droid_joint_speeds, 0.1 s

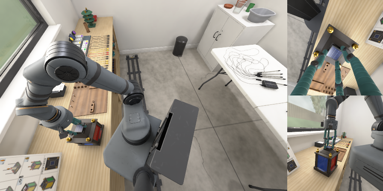R joints 55 -101 27 106 -15 55 21, 394 125 206, -1 -1 -100, -19 98 -1, 56. Torso joints 818. Base. Camera -31 107 838, 23 -48 -85, -90 -43 0

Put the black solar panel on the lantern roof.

[0.00, 0.00, 0.00, 0.00, 0.00, 0.00, 0.00, 0.49, 0.000, 0.000, 0.000, 0.00]
